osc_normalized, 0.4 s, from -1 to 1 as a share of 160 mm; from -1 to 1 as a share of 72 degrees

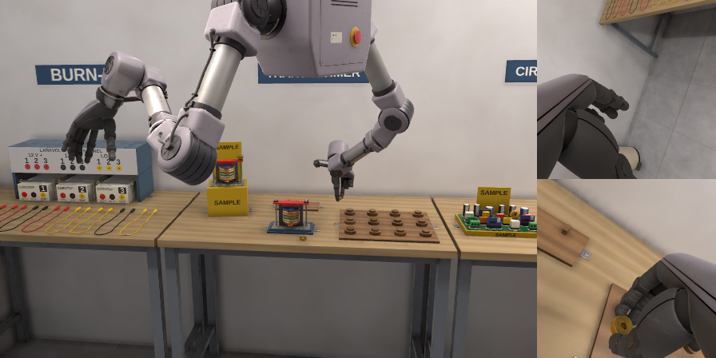R 248 -565 95, 0 -1 -100, 35 -94 1, 18, tips 15 29 124, 22 62 126, 5 62 125, -12 43 57, -28 40 51. L 361 395 415, -16 28 -95, -99 -2 16, 96, tips 15 12 123, 26 -105 124, 5 -106 125, -16 -106 122, -40 -102 103. Base. Camera -731 1127 686, 59 -76 -26, -79 -61 -2

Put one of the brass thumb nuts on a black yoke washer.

[0.078, 0.099, 0.246, 0.001, -0.001, 0.208, 0.94, 0.000, 0.000, 0.000, 0.000, 0.000, 0.000, 0.000, 0.000, 0.000, 0.000, 0.000, 0.000, 0.000, 0.000, 0.000, 0.000, 0.000, 0.000, 0.000, 0.000, 0.000, -1.00, 0.000, 0.000, 0.000, 0.000, 0.000, 0.000, 0.000, 0.000, 0.000, 0.000, 0.000, 0.000, 0.000, 0.000, 0.000, 0.000, 0.000, 0.000]
